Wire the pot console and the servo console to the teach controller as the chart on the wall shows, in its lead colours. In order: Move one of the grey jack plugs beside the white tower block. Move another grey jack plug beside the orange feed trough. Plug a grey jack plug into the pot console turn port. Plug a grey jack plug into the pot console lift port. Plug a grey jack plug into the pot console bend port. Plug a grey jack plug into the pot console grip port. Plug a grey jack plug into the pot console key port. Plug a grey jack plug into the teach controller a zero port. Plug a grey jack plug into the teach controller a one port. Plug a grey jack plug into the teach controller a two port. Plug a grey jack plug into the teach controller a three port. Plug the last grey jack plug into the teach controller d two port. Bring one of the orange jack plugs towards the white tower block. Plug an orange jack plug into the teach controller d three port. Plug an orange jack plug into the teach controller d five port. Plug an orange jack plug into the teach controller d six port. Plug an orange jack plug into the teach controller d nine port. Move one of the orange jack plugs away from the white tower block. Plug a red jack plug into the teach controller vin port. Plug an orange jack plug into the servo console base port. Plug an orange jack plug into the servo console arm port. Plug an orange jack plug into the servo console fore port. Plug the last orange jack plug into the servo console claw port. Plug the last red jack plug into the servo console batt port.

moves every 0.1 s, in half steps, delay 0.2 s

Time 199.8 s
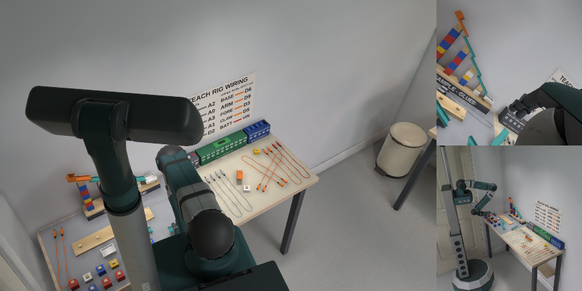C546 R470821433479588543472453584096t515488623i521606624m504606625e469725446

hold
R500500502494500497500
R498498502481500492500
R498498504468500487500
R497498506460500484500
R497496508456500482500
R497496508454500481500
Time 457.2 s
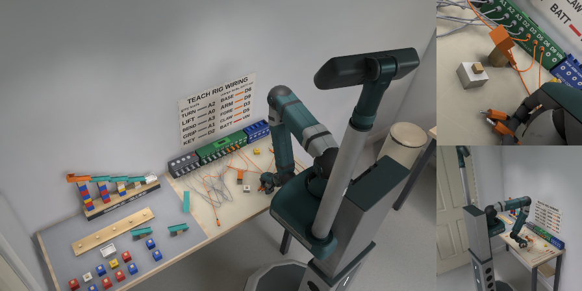C546 R565867527500600500460500592000t518537605i522556608m507545564e566733534

Rt500493503i497507500m500500506
Rt500496500i497506500
Ri499502500
Ri500499500
Rt500501499
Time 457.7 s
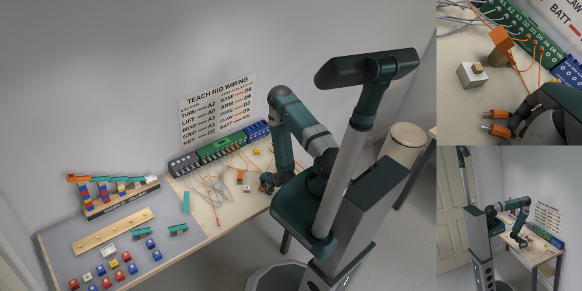C546 R565867527500600500460500592010t518529607i517565607m507544574e566733534

Rt500501500
hold
hold
R493500494500496500500
R486502490500494500500
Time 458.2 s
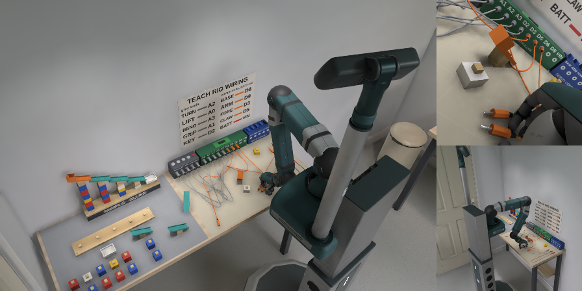C546 R565867527500600500460500592009t518530606i518564607m507544574e566733534

hold
R495502497t500504500i501495500
R500502500
hold
R504502501t500502500i500496501
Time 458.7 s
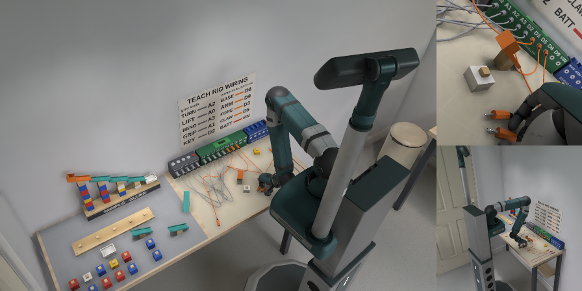C546 R563867526500600500458500591006t518532606i518562607m507544574e563733533

R506502501500502500500t500499500i499500500
Rt500504497i501494497m500500499
Rt501511494i502489494m500500497
Rt502516492i503485492
Rm500500497
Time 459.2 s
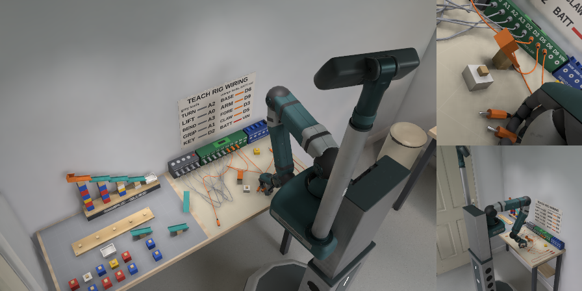C546 R563867526500600500458499591001t518534606i519558607m507544573e564733534

Rm500500497
Ri503486492m500500497
R500502500t501514493m500500497
Rm500500497
hold
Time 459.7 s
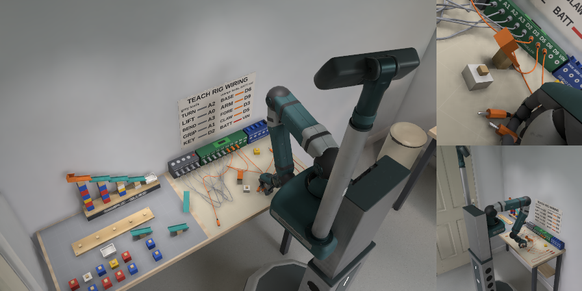C546 R563867526500600500458499591000t518537605i519557607m507544568e564733534

R500500500t501514492m500500497
hold
hold
R502498500i503485491m500501498
R500496500
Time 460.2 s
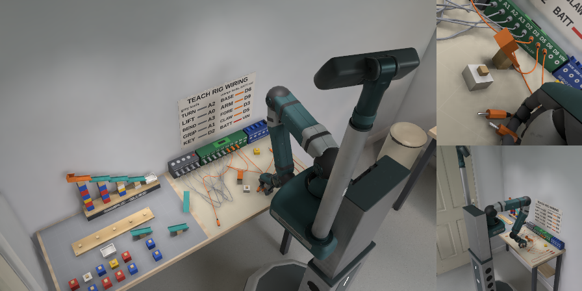C546 R563867526500600500458500591000t518537605i519557607m507544564e564733534

R494488490500496500500
R487478476500492500500
R479478460500486500500
R471482448500480500500
R470476447496484501500
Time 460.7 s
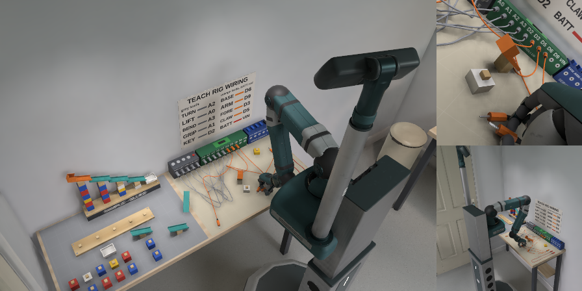C546 R561863522500600500453500588000t518537605i519557607m507545563e560731531

R473462457491492502500
R484442488486510505500
R500426525482532508500
R509428549477546509500
R511444556473548508500
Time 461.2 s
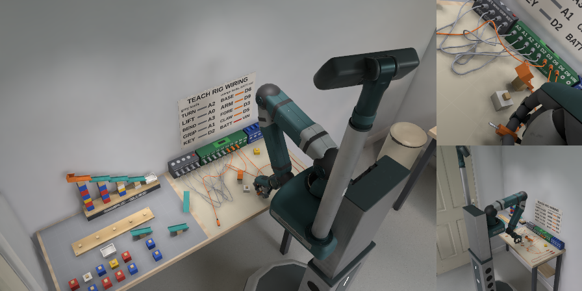C546 R556851516496600492456506590000t518537605i519557607m507545563e556716525

R506462559473550508500
R505476563473550508500
R505484563475550508500
R505486565476550506500
R505486565476550506500
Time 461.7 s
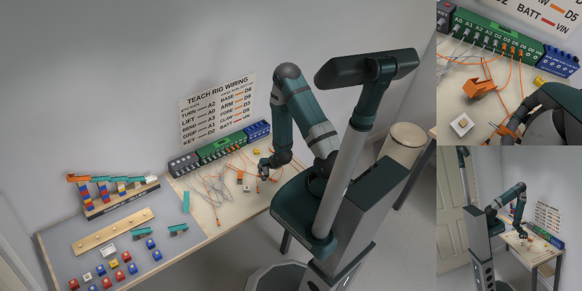C546 R557842529482595475494524597000t518537605i519557607m507545563e569697523

R505488565476550505500
R504492569476550505500
R501496572477550503500
R493506581477550503500
R483518588477548501500
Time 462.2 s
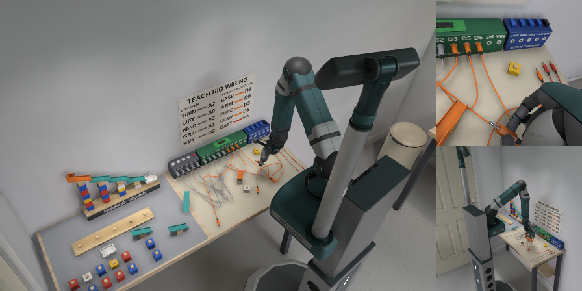C546 R556838547461586468538547580000t518537605i519557607m507545563e575694523

R474532592480544499500
R468542591484536498500
R465548586486530499500
R464550582488526497500
R467550570492518498500
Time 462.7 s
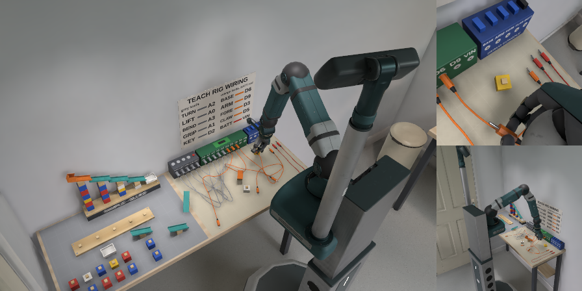C546 R549847571450581469563559551000t518537605i519557607m507545563e573709531

R470548557498510500500
R479532534
hold
R500502502
hold
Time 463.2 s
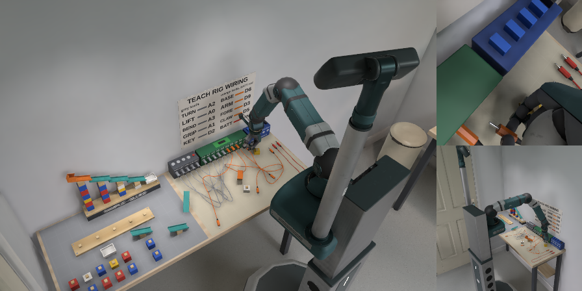C546 R543857583448580471568560543000t518537605i519557607m507545563e570725535

R500500500
hold
R496504501500512500500
R490512506501526502500
R487512511501526502500
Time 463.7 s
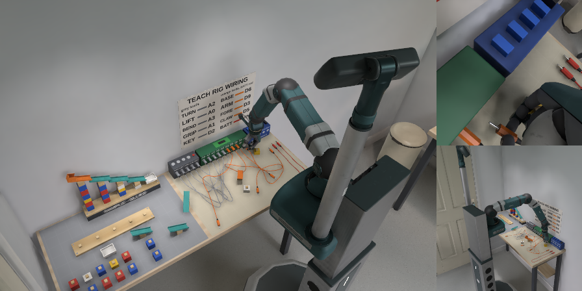C546 R543857583447580471568560543000t518537605i519557607m507545563e570725535

R486508515502518500500
R488500518
R489498518500502500500
R493496513
hold
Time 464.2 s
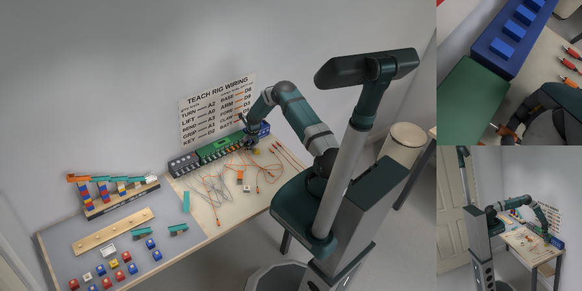C546 R539858587443580481573560532000t518537605i519557607m507545563e569729535

hold
hold
R495496511
R492494517500502500500
R489494520
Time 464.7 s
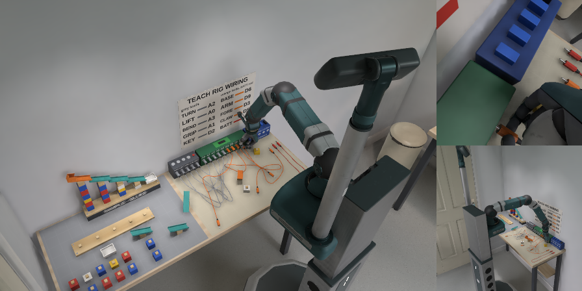C546 R539858588443580481573560531000t517537605i519557607m507545563e568729535

R489496518
R490496516
R491498512
R493498511t505513493
hold
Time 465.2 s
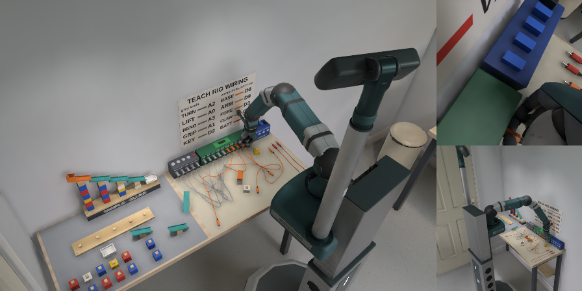C546 R537858590443580481574560530000t515538604i519556607m507545563e568731535

hold
R500498502
R503498497t504510495i502488493
R503500497t501504498i501496498
Rt499499500i500501500
R500500500t499497500i500503500
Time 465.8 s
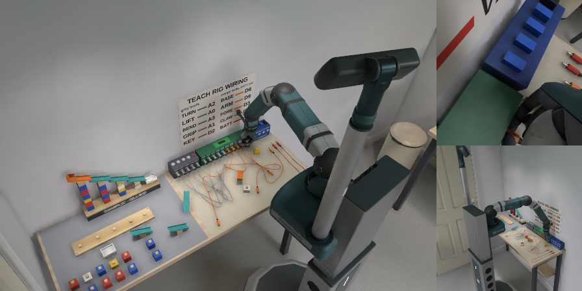C546 R537857590443580481574560531000t517537605i519557608m507545563e568730535

Rt499496500i499505499
Rt500494500i499508500m500499505
Rt501493501i499507500m500498507
Rt501496501i499504500m500499509
R502498499i499500500
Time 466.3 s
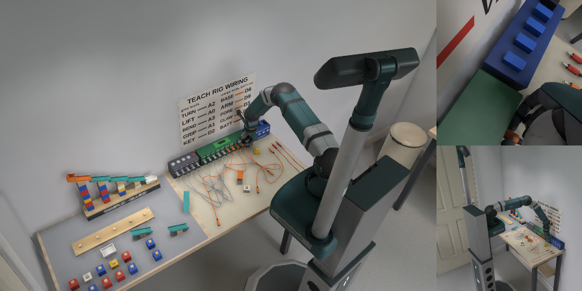C546 R537858590443580481574560531009t516530605i518565608m507543567e568730535

R511486498500502500500t501500501m499501504
R523472499500504500500
R539458493502506500500m500500502
R553452484504504501500
R572462491512496503500m500500501
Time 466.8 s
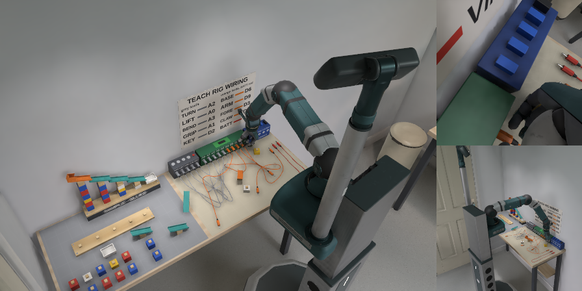C546 R541854590442580483574560530012t517528606i517566608m506544573e571724535

R588480503522484503500i500501500
R592492512531474501500
R591496516535470498500t500499500
R587498515537468492500
R583500514538468489500
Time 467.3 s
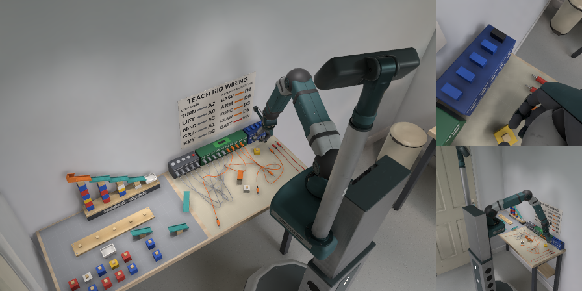C546 R561847590442581490568554549012t517528606i517566608m506543574e584712535

R581502513539468485500
R583504514538470480500t500499500
R585514514537474476500
R585524514535476475500
R573532512528484478500
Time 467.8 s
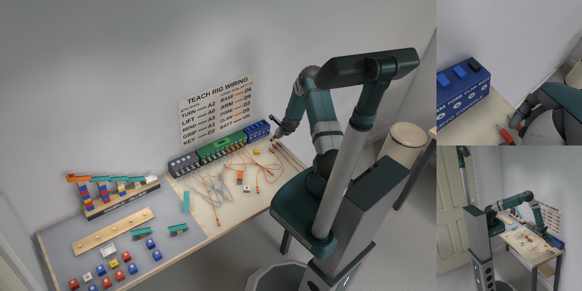C546 R585848594457590506553520582013t517527606i517567608m506543574e596713537

R557532510519490482500
R534522506511496490500
hold
hold
hold
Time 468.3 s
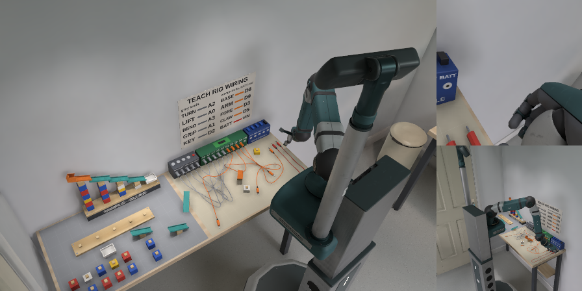C546 R598854597468593517547500588013t517527606i517567608m506544574e603721539

R492488473500498500500
R485478445500496500500
R475476418500494500500
R467482399500492500500
R463490390500492500500
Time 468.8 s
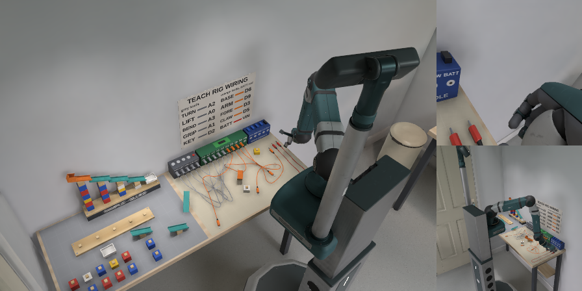C546 R595851587468593516545500589013t517527606i517567608m506544574e602716538

R461500388500490500500
R461508388500490502500
R460516392498490501500
R467524408498490501500
R474526430500492500500
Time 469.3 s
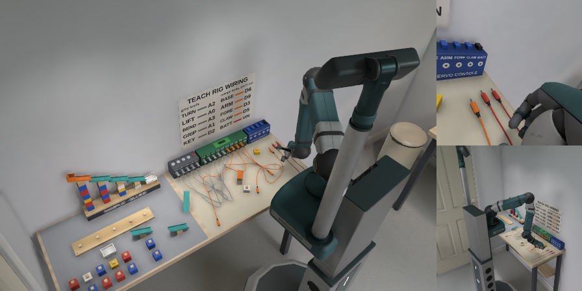C546 R586851558467593514537500593013t517527606i517567608m506544574e595716538

R485518459500494500500
hold
hold
R498500500
hold
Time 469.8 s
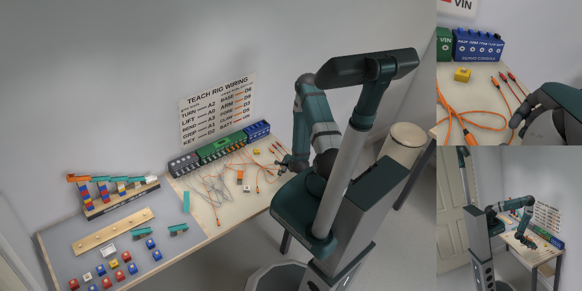C546 R582854548466593512533500594013t517527606i517567608m506544574e591722539

hold
R484516498502504507500t500501500
R470534497505506514500i500499500
R466544496506506516500
R474542498505506514500t500501500
R484538498502504509500
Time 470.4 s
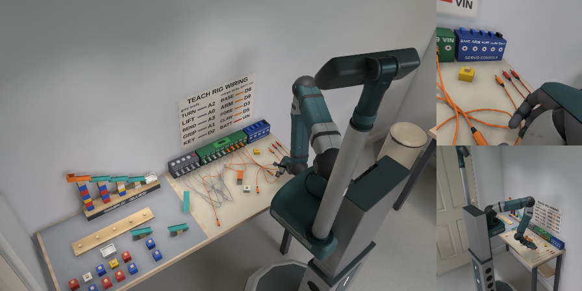C546 R578859548461591515536500593013t517527607i517566608m506544574e587731540

R494532501
R493520504502498500500
R489510512
R486504515500496500500
R486502515t500504500i500495500
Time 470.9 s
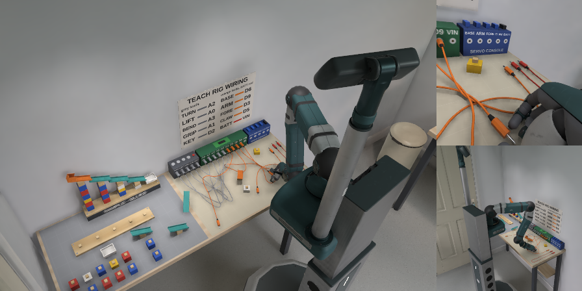C546 R574866549456588518537500593012t518528606i517566608m506543574e584738540

R491504512
R499504506i501495500
R504504501t500502501i501496501
R504504499t500502500i501495500
Rt499502500i500495500
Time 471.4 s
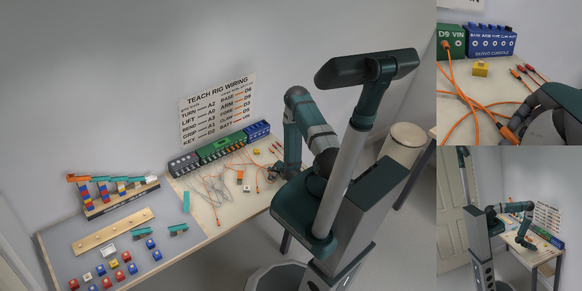C546 R573867551456588517536500593005t518532606i518560608m506543574e583738540

Rt499501500i499500500
Rt500505498i501494497m500500499
Rt500512495i502489494m500500497
Rt501516492i503485491
R502502499i503486492m500500497
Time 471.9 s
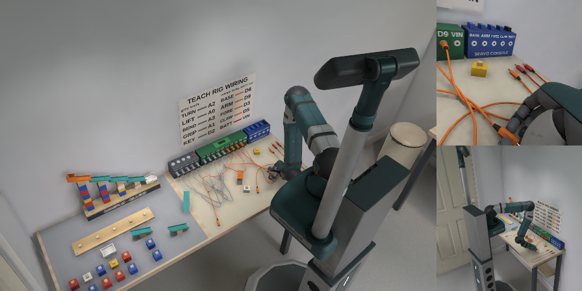C546 R573867551456588517536500593000t518535605i519557607m506543573e584738540

R500500498i503486492m500500497
R500500498i503485491m500500497
R500500498t502515492m500500497
R500498498m500500497
R502492499t502513493i503486492m500500497
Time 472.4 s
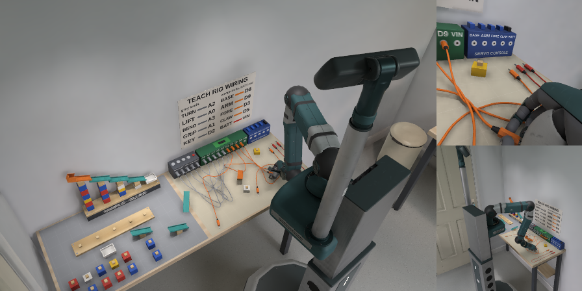C546 R573867551456588517536500593000t518536605i519556608m506544569e584738540

R506472491499500498500t501509495i501489494m500500497
R511456480499496494500t501506497i501492496m500500497
R516462461498486483500
R522480444494474472500t501508496i502491495m500501498
R524492434494466466500t501510495i502489494
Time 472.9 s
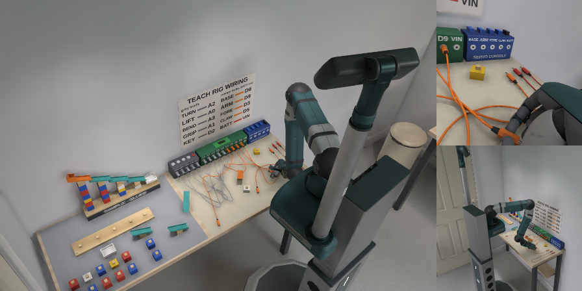C546 R575860548459590516534499594000t517535606i518556608m506544564e585731540

R524500434492464465500t501507497i501492496m500501499
R520512441493468469500
R518524451495474476500
R512534468497486487500
R506536483497494495500
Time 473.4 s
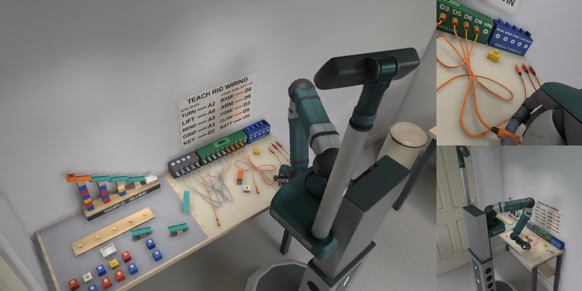C546 R582861531484599502505499600000t517535606i518556608m506545563e586731540

R504524493
hold
Rt501508497
Rt501509496i502490495
R500502500500500500500t501508497i502492496
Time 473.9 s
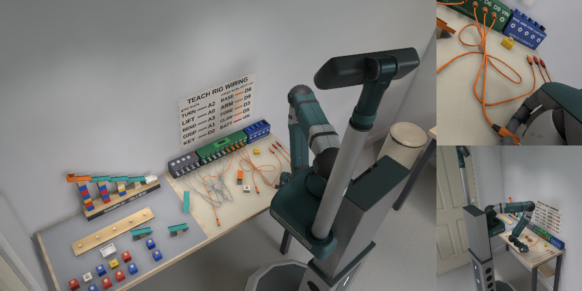C546 R583866528488599500501500600000t517535606i519556608m506545563e587737541

Rt500503499i500497499
R500496500t500499500i500501500
R500474502t500496502i499503500
R502450509t500499500i500500499
R506434534500504500500t500498501i500501500
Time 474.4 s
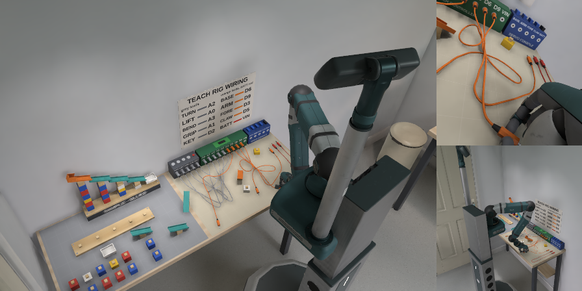C546 R583866528488599500501500600002t517534606i518557608m506545563e587735541

R509432564500506500500t500495499i499507500m500500501
R511448589500506498500t500494500i499509500m500499505
R514468602499504496500t500497500i499506500m500499506
R515484609t500497500i500504500m500500506
R516492611501502496500t500497500i500503500m500500506
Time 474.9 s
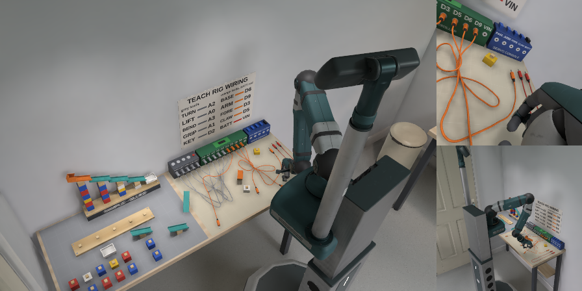C546 R586851545489599501505500600012t517528606i517566608m506544567e592713537

R516496611501502496500m500500505
R518498611t500497500i500503500m500500504
R518500611501502496500m500500502
R516502611i499502500
R516508611501500496500
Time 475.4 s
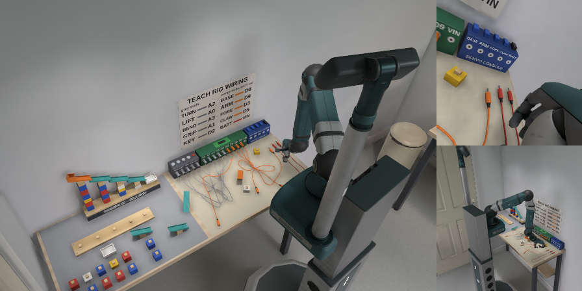C546 R590850572492600500506500600017t517524606i517569608m506544573e596710536

R517514607t499499500i499501500
R515520590500500498500
R510520568500500498500
R507512539
R503504513
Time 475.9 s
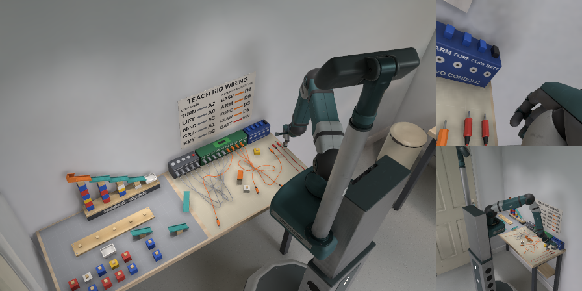C546 R594853598494600500506500600020t516523606i517571608m506544574e599719539

hold
hold
hold
R496508499502512509500t500501500i500499499
R494516499506524518500
